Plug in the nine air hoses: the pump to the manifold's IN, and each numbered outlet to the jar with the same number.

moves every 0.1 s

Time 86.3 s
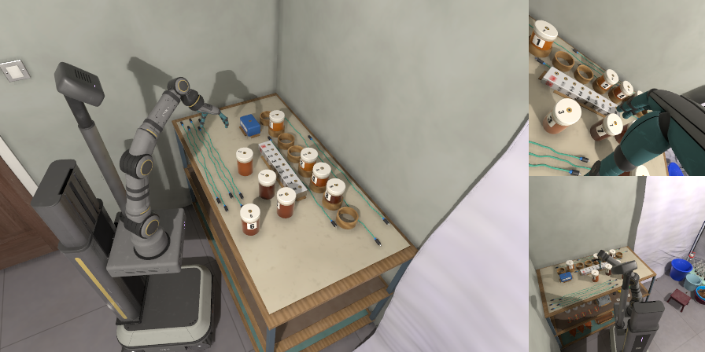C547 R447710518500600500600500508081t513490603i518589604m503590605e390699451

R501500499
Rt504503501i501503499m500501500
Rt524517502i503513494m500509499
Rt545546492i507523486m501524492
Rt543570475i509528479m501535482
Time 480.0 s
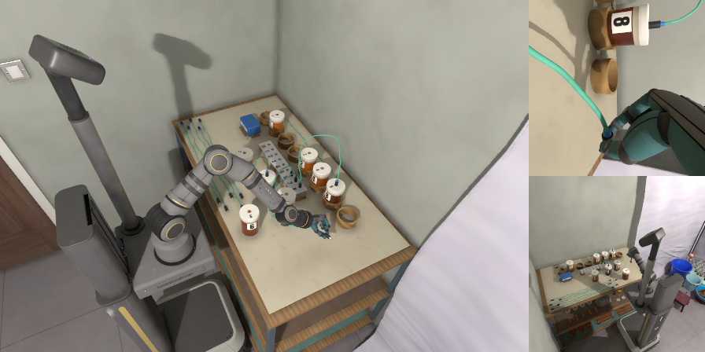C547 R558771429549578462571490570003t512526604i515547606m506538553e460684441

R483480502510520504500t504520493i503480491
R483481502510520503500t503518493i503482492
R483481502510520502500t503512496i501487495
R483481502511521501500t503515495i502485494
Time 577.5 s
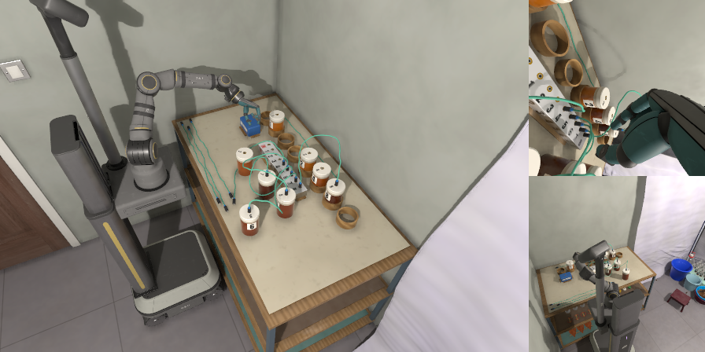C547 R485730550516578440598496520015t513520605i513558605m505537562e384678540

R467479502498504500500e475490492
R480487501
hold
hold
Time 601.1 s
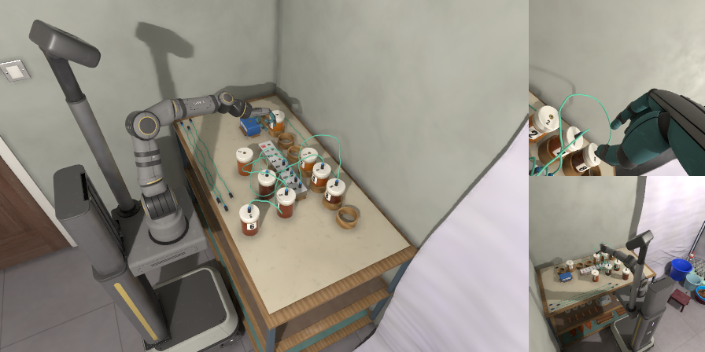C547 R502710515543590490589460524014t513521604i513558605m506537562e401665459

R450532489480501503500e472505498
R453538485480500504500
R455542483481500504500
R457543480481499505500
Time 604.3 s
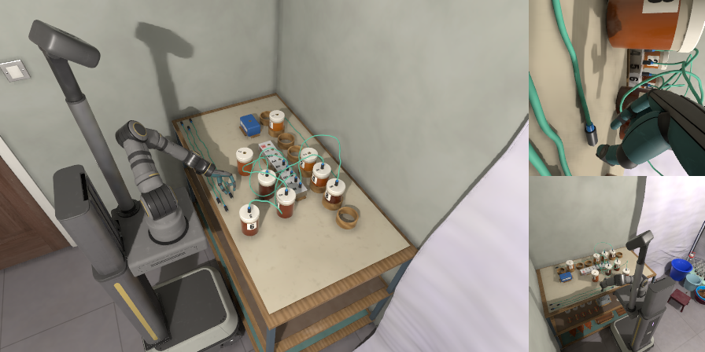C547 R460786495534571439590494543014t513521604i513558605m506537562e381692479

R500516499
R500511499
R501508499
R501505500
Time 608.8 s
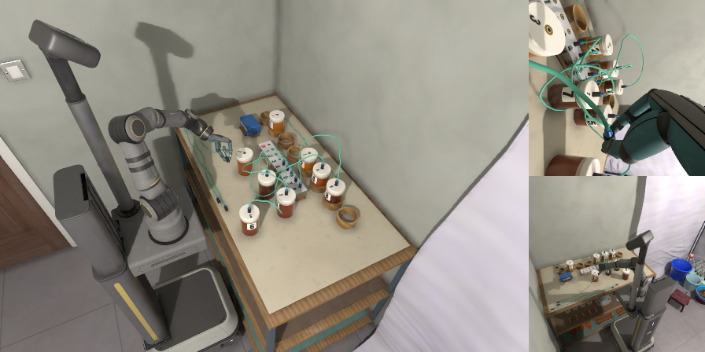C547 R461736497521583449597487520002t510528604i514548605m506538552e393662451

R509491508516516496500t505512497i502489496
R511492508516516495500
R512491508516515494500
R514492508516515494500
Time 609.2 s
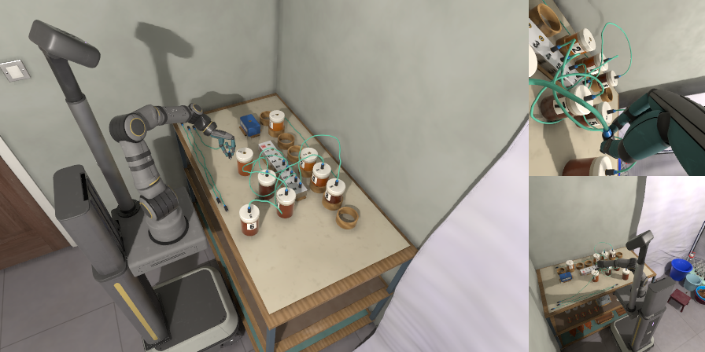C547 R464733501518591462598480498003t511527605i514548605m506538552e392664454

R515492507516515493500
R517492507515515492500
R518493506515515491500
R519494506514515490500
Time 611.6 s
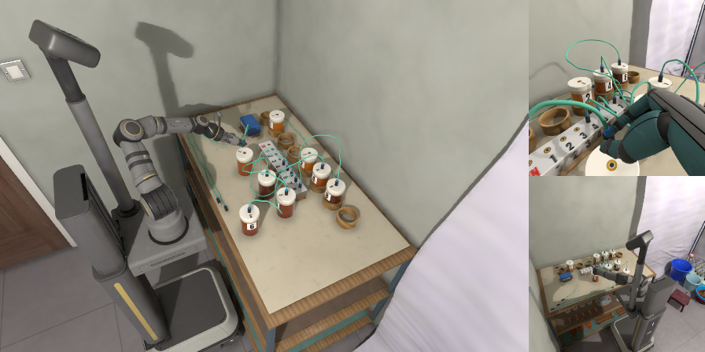C547 R475747533550570550571499430003t512527604i513549606m506538552e380688476

hold
hold
hold
hold
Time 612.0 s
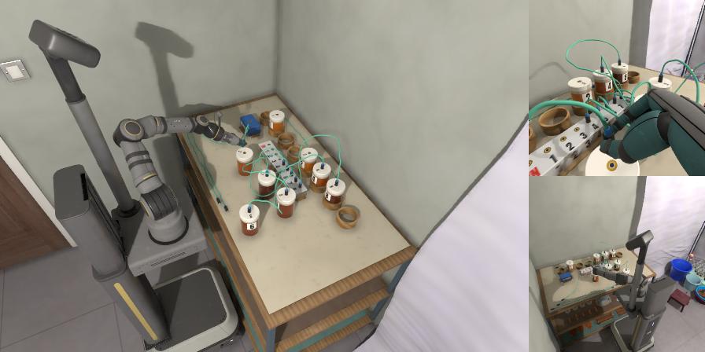C547 R475747533550570550571499430003t512527604i513549606m506538552e380688476

Rt501512496i502488495
R501500499501500500500
R501503499502500500500
R501507499504500499500
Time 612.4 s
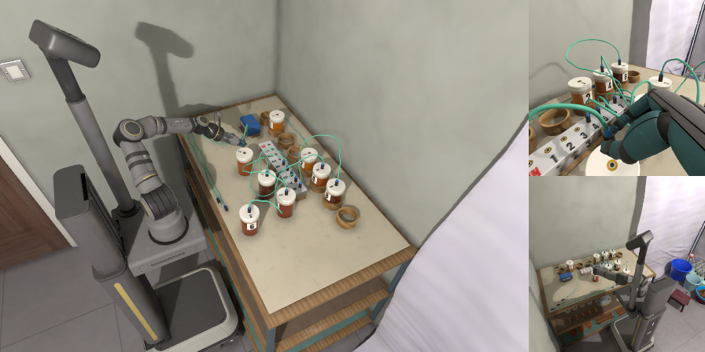C547 R475748533550570551571500430003t511527604i513548605m506538552e380688476

R500511498506500497500
R500514498507500496500
R500515498507500496500
R501515498506500497500
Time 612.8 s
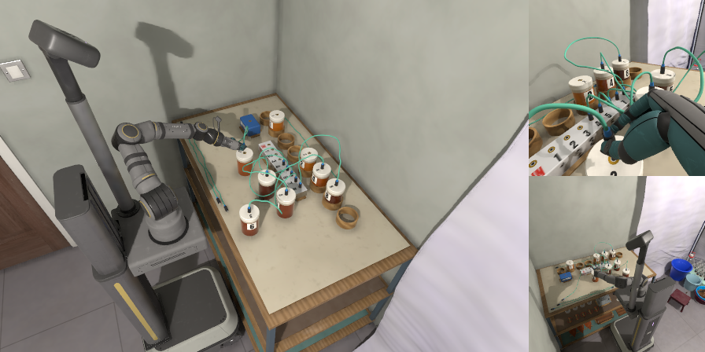C547 R475752533553563556571502430003t511527604i513548605m506538552e376693477

R501513499
R501510498
R501507499501500500500
R501506499e497509502
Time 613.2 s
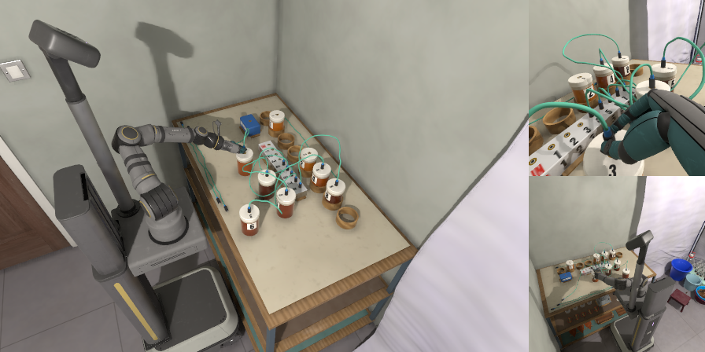C547 R475756533554561558571503430003t511527604i513548605m506538552e375697478

R501505500e496510502
R501504500e496510502
R501503499
R501503499
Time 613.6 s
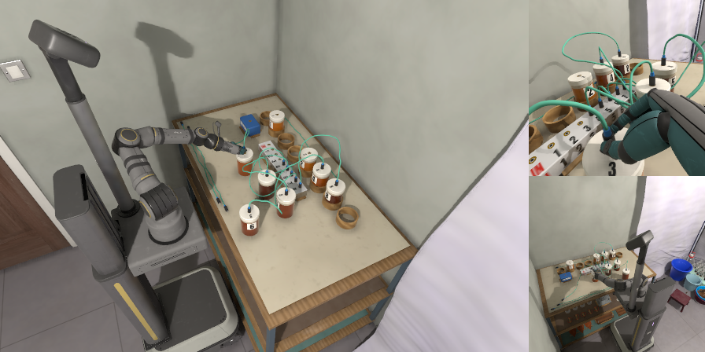C547 R475757533554561558571503430004t511527604i513548605m506538552e374699478

R501503499t502516495i502487495
Rt502518494i503484494
Rt502521492i503482492
Rt503523491i504480490
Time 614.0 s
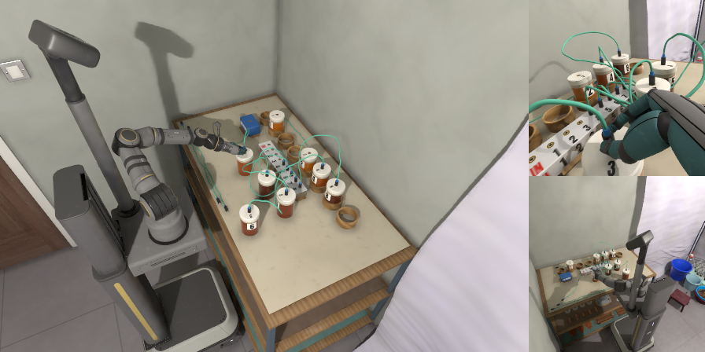C547 R475758533554561558572503430003t511528604i516548605m506538552e373700478

Rt503525490i502478489
Rt504526489i502477488
hold
hold
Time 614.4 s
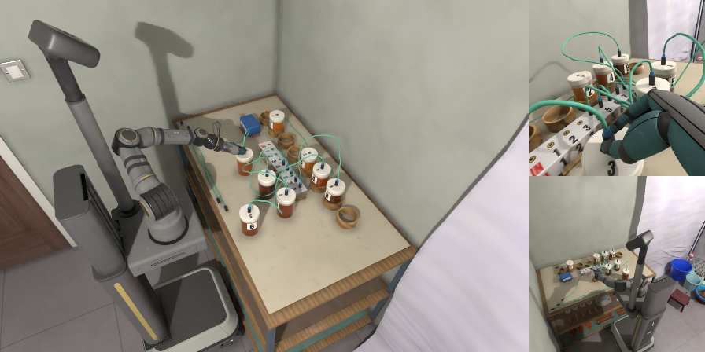C547 R475757533554561558571503430003t511527604i514547605m506538552e373700478

hold
hold
hold
R501501500499500502500t505531485i506473485
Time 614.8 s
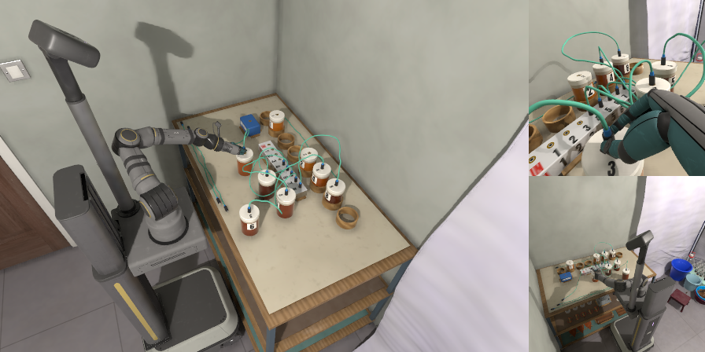C547 R475757533554561558571503430003t511527604i514547605m506538552e373700478

R502502500t505533483i506472483
R502503500498500503500
R502504500498500503500i506471483
R501506500t505532484
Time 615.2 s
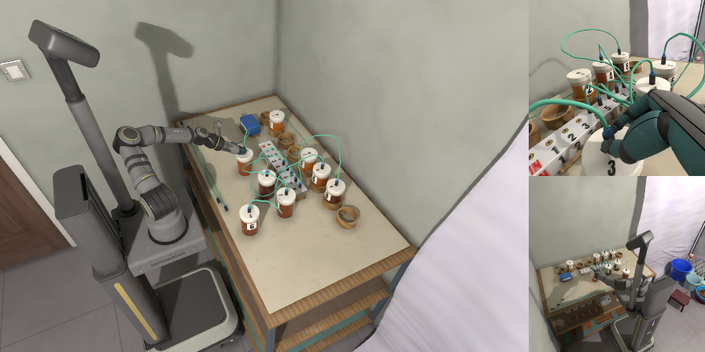C547 R475758533552563557571504430002t511528604i514547605m506538552e375698479

R501508500
R501509500
hold
R502508500
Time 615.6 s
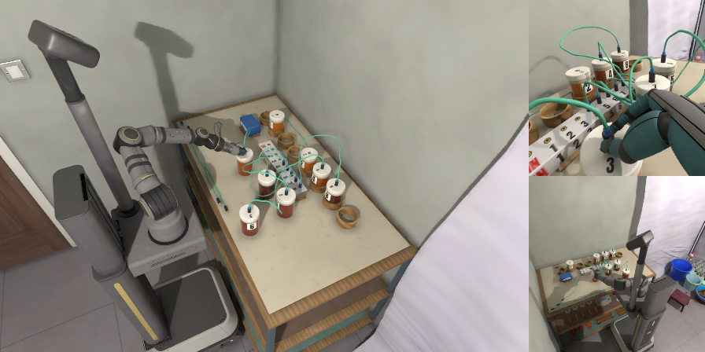C547 R475759533552564557571504430002t511528604i514547605m506538552e375698479

hold
R501504500
hold
hold
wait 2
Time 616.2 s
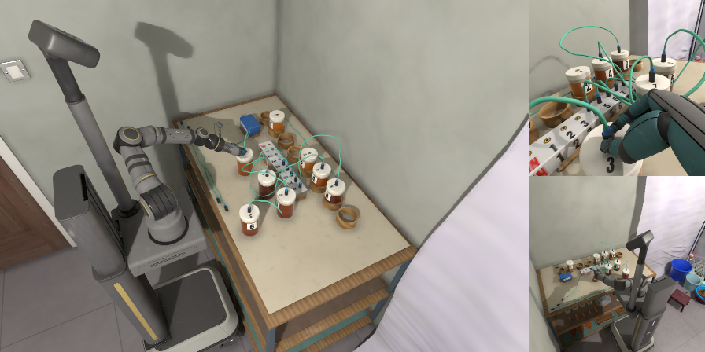C547 R475759533552564557571505430002t512528604i514547605m506538552e375699479

hold
R501502501
R501500500
R501499500
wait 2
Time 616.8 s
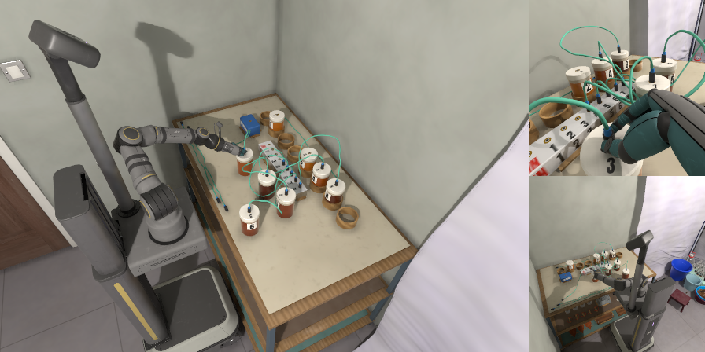C547 R475759533552564557571505430002t511528604i514548605m506538552e375698479

hold
Re504495500
Re508489500
Re511485499
Rt503522491i503479490e510487499
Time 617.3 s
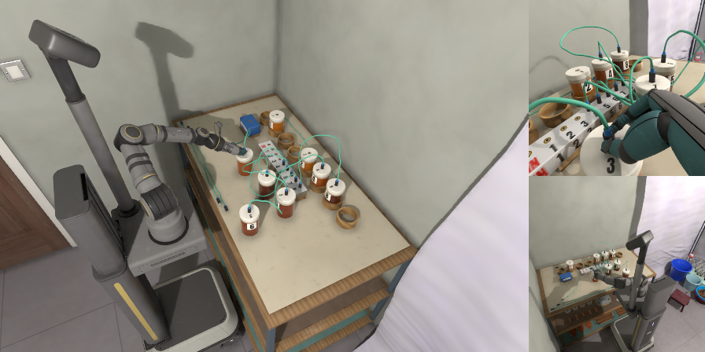C547 R475759533552564557571504430002t511528604i514548605m506538552e377695479

Rt501505499i501495499
R501501500t500499500i500501500
Rt500498500i499501500
R500500499i499501499
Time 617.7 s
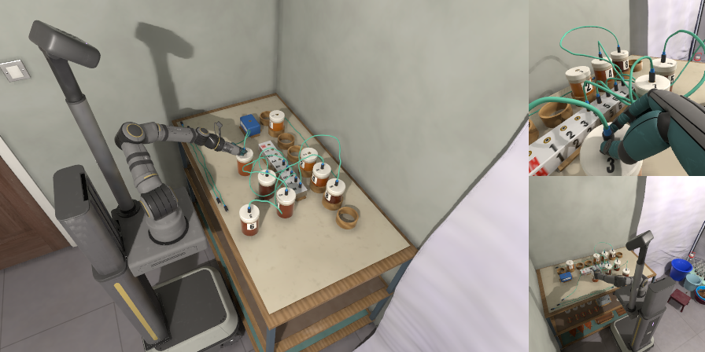C547 R475759533552564557571504430005t511526604i514550606m506538552e379693479

R498497497t500498499i500502499
R495493493t500494500i499507500m500500502
R491487489t501494500i499509500m500497504
R488479485i499507500m500498506
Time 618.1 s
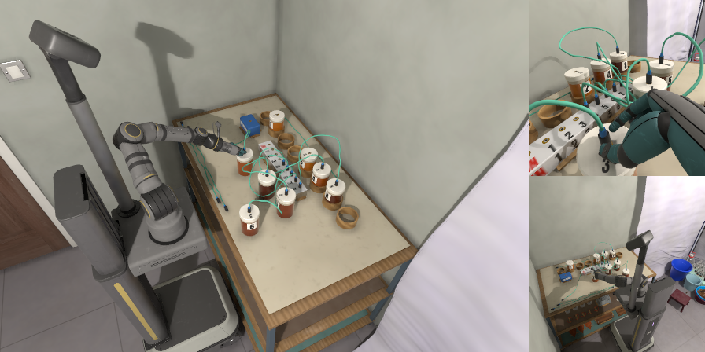C547 R474757531552564557571504430012t511522604i513556605m506537554e377692476

R484469485t502498500i500502500m500499506
R486470488m500500505
R492480493i500499500m499501504e497484485
hold
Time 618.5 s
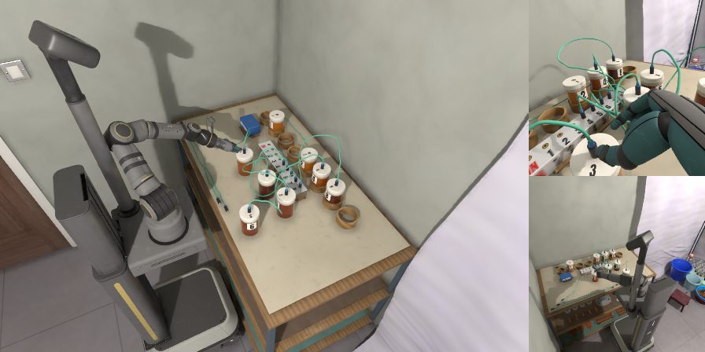C547 R468748527551564557572505430014t513520604i513558605m506536561e374685469

R501499499
Rm500500501
hold
hold
Re507493499
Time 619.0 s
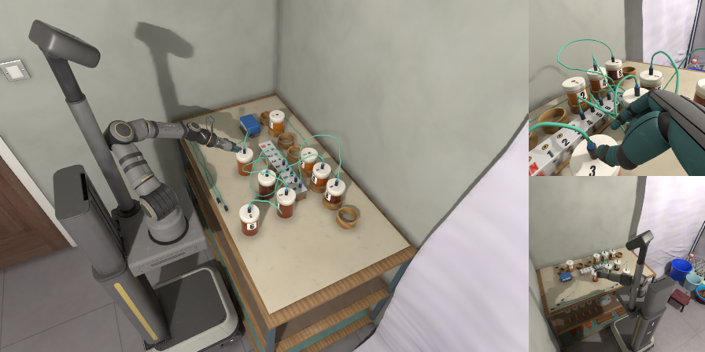C547 R468748527552564557571504430015t513520604i513558605m505536562e374684469

Re512487498
Re517483497
R501495499e517482494
R501486499e517480490
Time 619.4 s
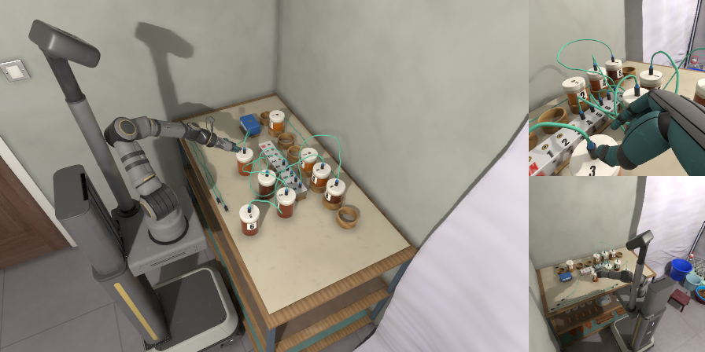C547 R468748527552564557571504430015t513520604i513558605m505536562e379679468

R501482499e514482489
R502486499
hold
hold
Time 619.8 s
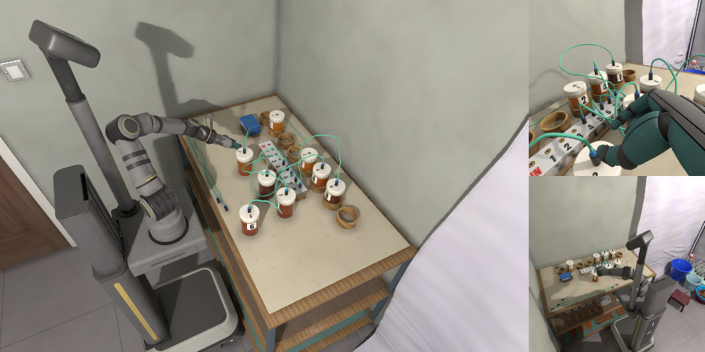C547 R469743527552564557571505430015t513520604i513558605m505536562e383674465

R501500500
hold
hold
R501494500499497503500
R501487501497494505500
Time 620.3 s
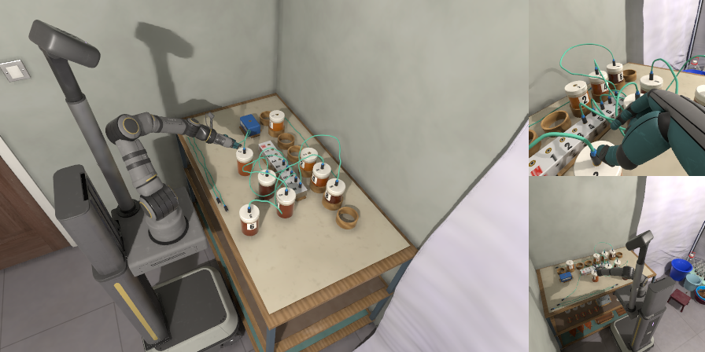C547 R468742527550565557572505431015t513520604i513558605m505536562e383674464

R501478502495490508500
R500472503493487510500
R500469505491484511500
R500468506490483511500
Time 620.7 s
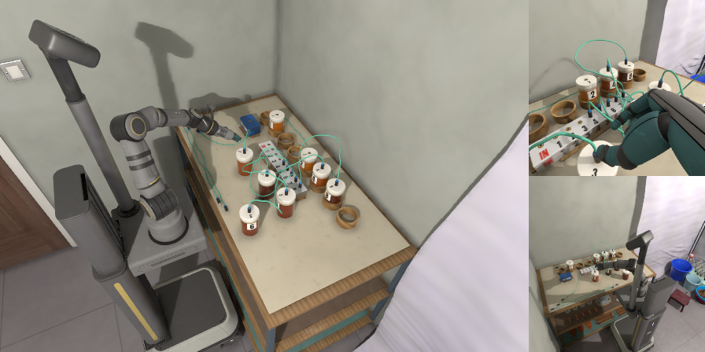C547 R468733529533575557582508443015t513520604i513558605m505536562e392665456

R499471508489483511500
R498474509489483510500
R497478511488483510500
R496481513488482509500
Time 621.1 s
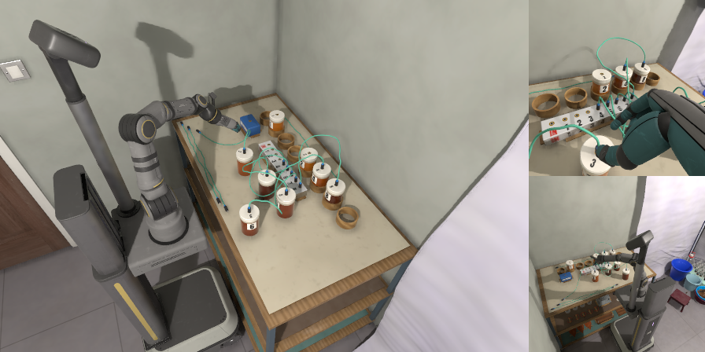C547 R466725532512585551590512459015t513520604i513558605m505536562e402660449

R495483514488482509500
R494484514488482508500
R494485514488483507500
R495486513488483506500
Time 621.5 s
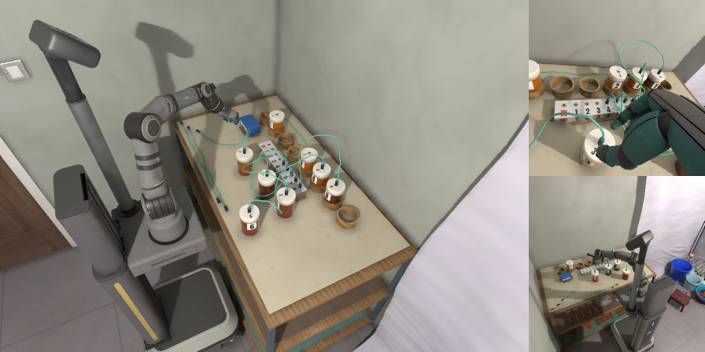C547 R463719537494592538596516476015t513520604i513558605m505536562e405661452

R495489511490485505500
R497490509492488504500
R498494505495493502500
hold
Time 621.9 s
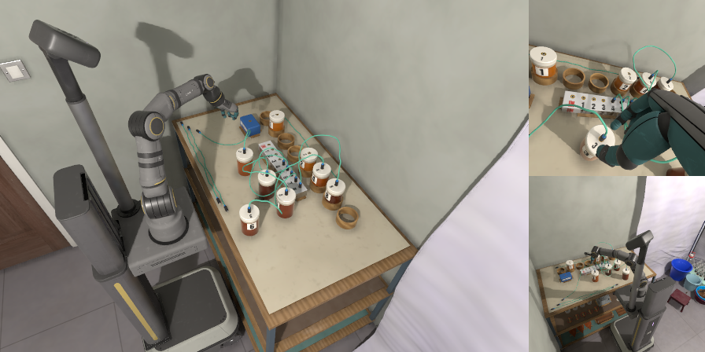C547 R461717540486595528598518488015t513520604i513558605m505536562e407663457

hold
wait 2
B500508500
B500521500
B500538500
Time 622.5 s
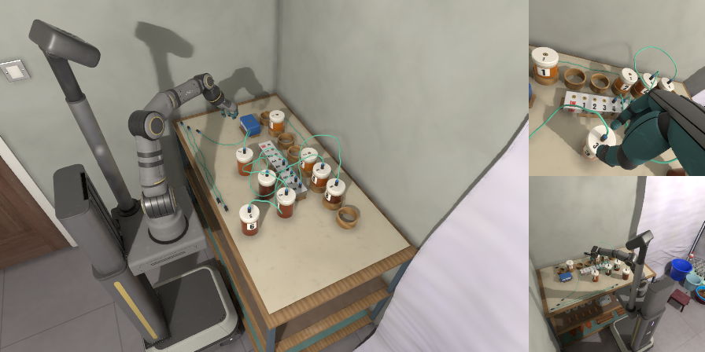C547 R460716541486595528598518488015t513520604i513558605m505536562e405663460

B500550500
B500560501
B500564501
B500564501
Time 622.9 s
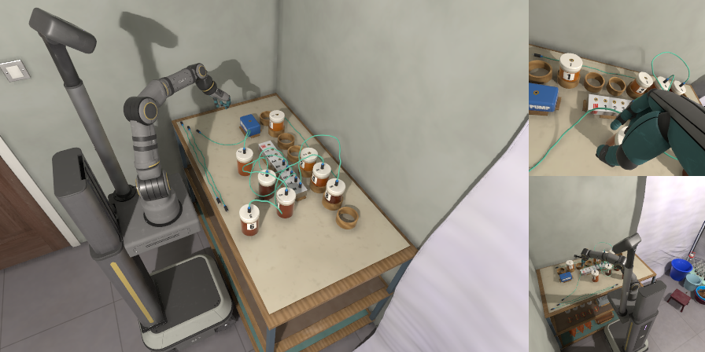C547 R450717562486595528598518488015t513520604i513558605m505536562e396663480

B500559500
B500549500
B500536500
B500520500
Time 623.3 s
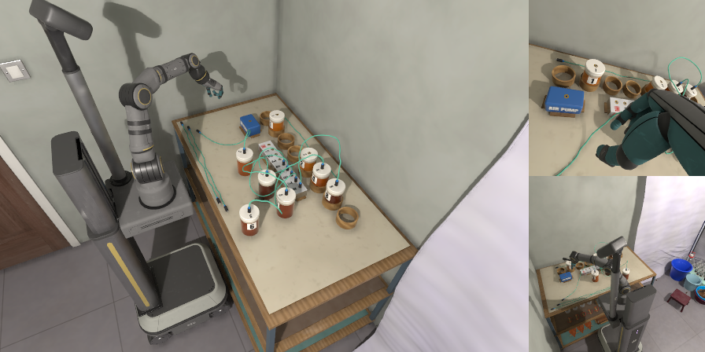C547 R441717581486595528598517488015t513520604i513558605m505536562e387663498

hold
hold
hold
hold
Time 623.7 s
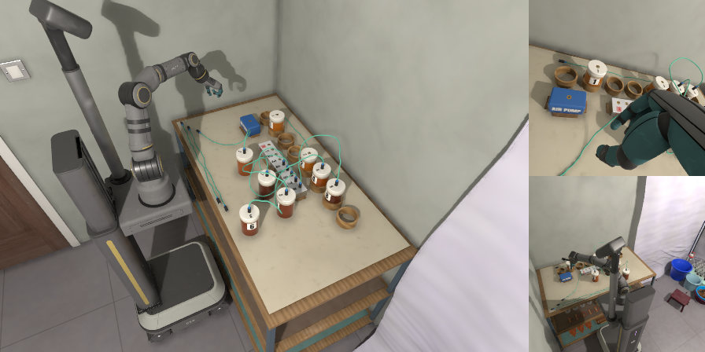C547 R441716582486595528598518488015t513520604i513558605m505536562e386663499

hold
hold
R501501500
R500507504503497499500
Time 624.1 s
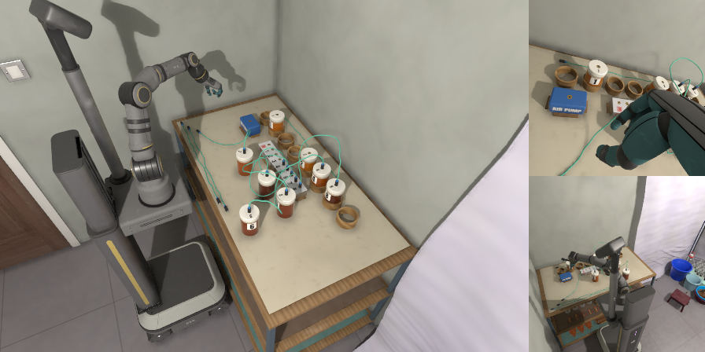C547 R441717582486595528598518488015t513520604i513558605m505536562e386663499

R499516508505494498500
R497527514509490496500
R496535518512488496500
R493539521514486496500
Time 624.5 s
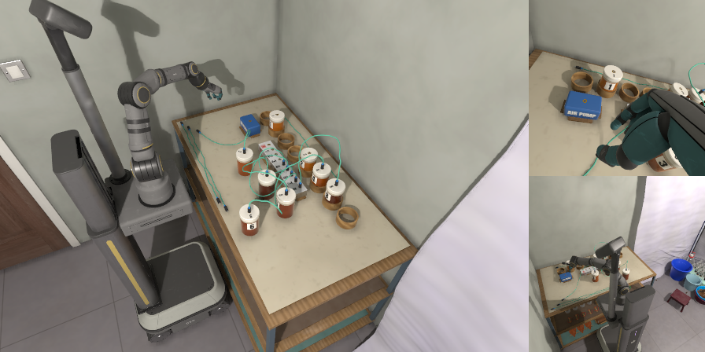C547 R439726588486592536599514501015t513520604i513558605m505536562e386663499

R491541522515485496500
R488541521515484496500
R486541520515484497500
R483540519515484499500
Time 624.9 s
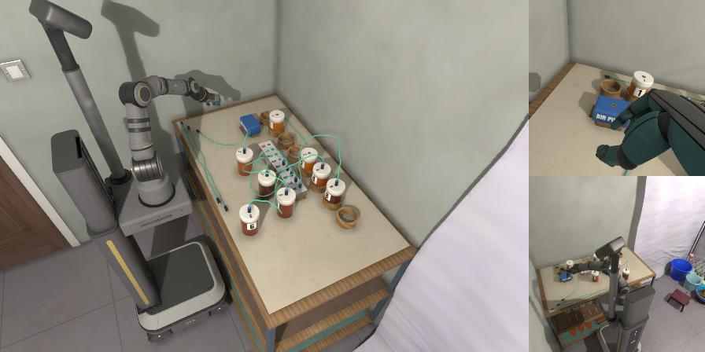C547 R435740596482586548597508522015t513520604i513558605m505536562e385664502

R481540518515485500500
R480540517515485500500
R478540515515485500500
R475540513515484501500
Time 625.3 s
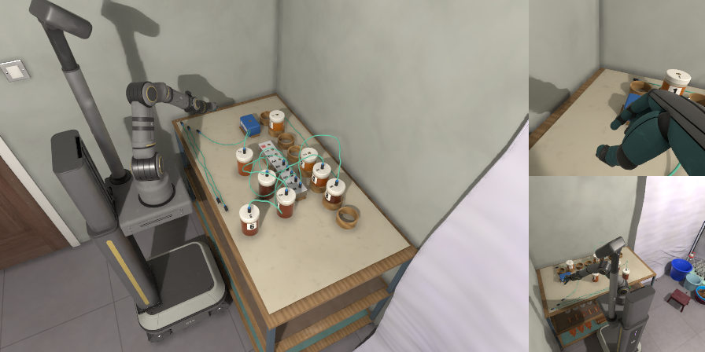C547 R427754602473577558592502540015t513520604i513558605m505536562e389668508

R473540511515484502500
R471539509515484503500
R471538507514484504500
R473534504512485504500e509528525
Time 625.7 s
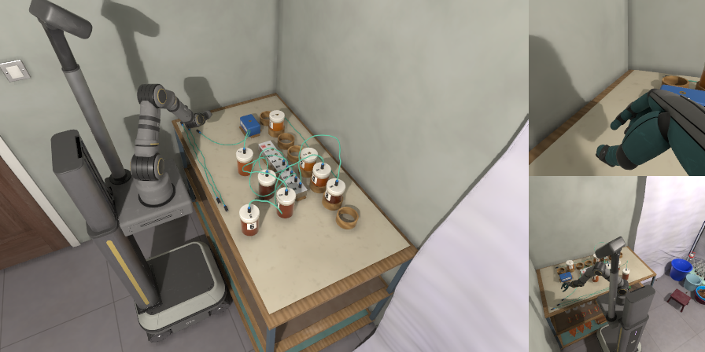C547 R416767606459565564583497556015t513520604i513558605m505536562e394676517

R477529502511487504500
R482522500508490503500
R487515500506493503500
R493508500
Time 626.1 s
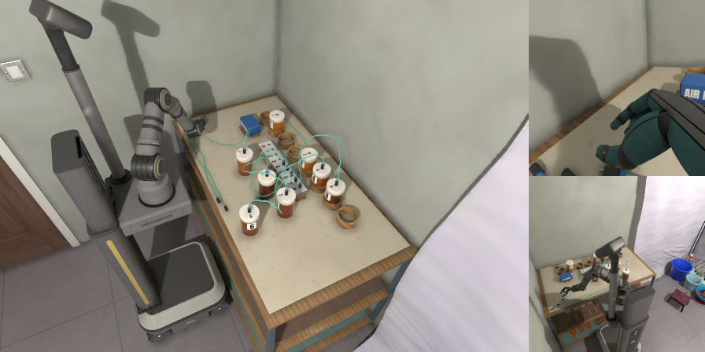C547 R410775606449558564576494565015t513520604i513558605m505536562e396683523

hold
hold
hold
R501507499500498500500
R502514499500495499500
